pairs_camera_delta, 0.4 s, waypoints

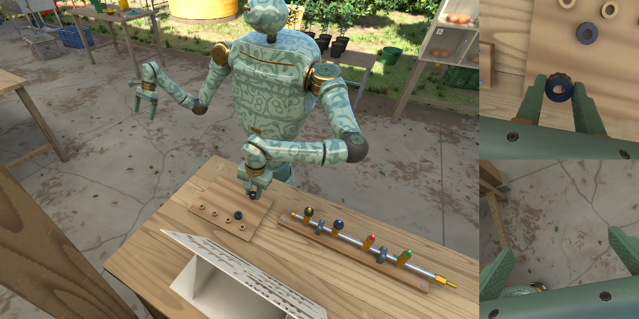R -475 -228 1225, -29 91 30, -80 -40 45, 110. L 49 124 890, -1 75 67, -86 -35 38, 31. Base. Camera 791, 0 -74 -67

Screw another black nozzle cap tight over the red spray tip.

R: position x=+0 y=+0 z=+0 | L: position x=+82 y=-3 z=-59 rotation rx=+0.2 ry=-12.4 rz=-11.8 grip=-6 | base forward=+0 left=+0 turn_left=+0.0
